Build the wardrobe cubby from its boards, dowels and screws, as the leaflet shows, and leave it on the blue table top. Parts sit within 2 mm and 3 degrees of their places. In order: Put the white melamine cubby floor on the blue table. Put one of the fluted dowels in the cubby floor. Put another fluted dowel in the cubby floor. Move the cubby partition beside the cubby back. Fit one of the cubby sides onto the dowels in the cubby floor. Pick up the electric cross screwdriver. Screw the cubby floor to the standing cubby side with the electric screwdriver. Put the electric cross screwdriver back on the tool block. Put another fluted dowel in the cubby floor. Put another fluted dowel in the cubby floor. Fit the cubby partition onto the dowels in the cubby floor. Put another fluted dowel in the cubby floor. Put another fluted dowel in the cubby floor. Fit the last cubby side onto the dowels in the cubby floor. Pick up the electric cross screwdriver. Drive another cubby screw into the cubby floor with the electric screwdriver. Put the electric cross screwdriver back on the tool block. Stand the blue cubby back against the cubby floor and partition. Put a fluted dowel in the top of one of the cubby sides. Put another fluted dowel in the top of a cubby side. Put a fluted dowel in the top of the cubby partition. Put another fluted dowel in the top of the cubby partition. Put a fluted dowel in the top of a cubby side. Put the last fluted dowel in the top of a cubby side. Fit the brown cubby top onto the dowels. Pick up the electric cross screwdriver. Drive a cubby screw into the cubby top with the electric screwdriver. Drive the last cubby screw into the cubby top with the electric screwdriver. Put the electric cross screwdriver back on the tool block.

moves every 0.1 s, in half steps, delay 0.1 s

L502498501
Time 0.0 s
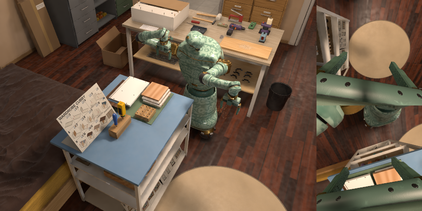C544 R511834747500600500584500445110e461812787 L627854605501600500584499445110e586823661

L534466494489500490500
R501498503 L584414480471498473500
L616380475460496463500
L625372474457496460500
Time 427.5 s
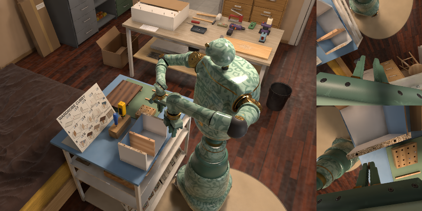C544 R504839586500600499415500553006e510787659 L518772479499600500544500410022e580718442

R510508483500496500500
R503504499
hold
hold
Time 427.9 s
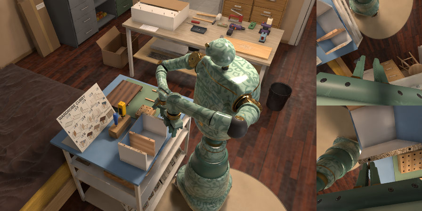C544 R507841579499600499412500548006e508792652 L518772479499600500544500410022e580718442

hold
hold
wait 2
R499512497
R498522495
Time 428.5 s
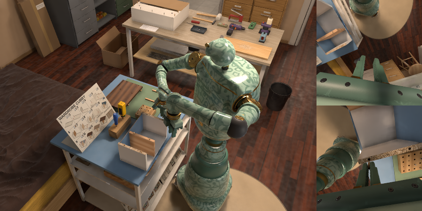C544 R507841579499600499412500548006e508792652 L518772479499600500544500410022e580718442

R497520496
R498514499
R500510500
R502510501
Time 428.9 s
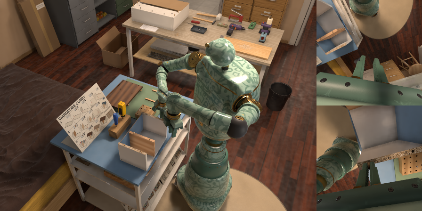C544 R506845579500600499412500548006e509794651 L518772479499600500544500410022e580718442

R502510501
R500510500
hold
hold
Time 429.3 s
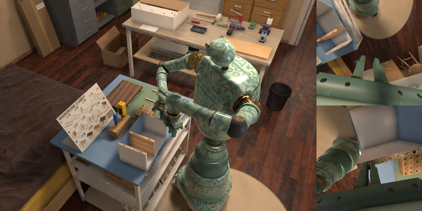C544 R506846579500600499412500548006e509795651 L518772479499600500544500410022e580718442

R502506501
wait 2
R502512501
R502518501
R502510501
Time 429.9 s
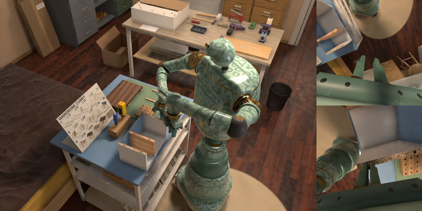C544 R507847579499600499412500548006e510795652 L518772479499600500544500410022e580718442

R503502499500500500510
R501502498500500500507
hold
hold
